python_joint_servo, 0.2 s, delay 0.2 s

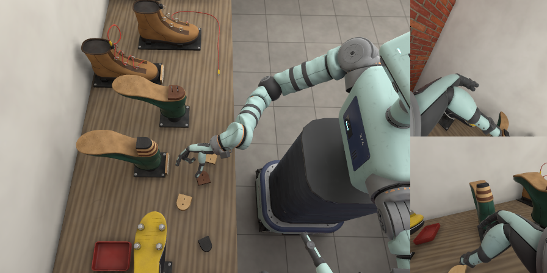R joints 55 14 -42 95 22 -81 137, 602 67 150, 42 70 -58, 86 -51 0, 42, tips 13 2 105, 12 77 106, 5 37 62. L joints -13 85 72 132 101 -66 135, 398 333 509, 63 -75 -18, -76 -65 2, 81, tips 13 10 103, 18 -89 104, 3 -89 105. Torso joints 211. Camera 542 336 1052, 0 -39 -92, -100 -1 0
right.servo_j([0.954, 0.246, -0.725, 1.660, 0.388, -1.408, 2.388])
right.gripper.move(0.042)
right.move_thumb(0.013, 0.002, 0.105)
right.move_index(0.012, 0.077, 0.106)
right.move_middle(0.005, 0.037, 0.062)
left.servo_j([-0.231, 1.475, 1.249, 2.305, 1.768, -1.159, 2.361])
left.gripper.move(0.081)
left.move_thumb(0.013, 0.010, 0.103)
left.move_index(0.018, -0.089, 0.104)
left.move_middle(0.003, -0.089, 0.105)
torso.move(0.211)

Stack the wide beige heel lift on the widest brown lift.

right.servo_j([0.954, 0.330, -0.891, 1.442, 0.351, -0.849, 2.183])
right.move_index(0.012, 0.076, 0.106)
left.servo_j([-0.231, 1.474, 1.248, 2.305, 1.768, -1.158, 2.359])
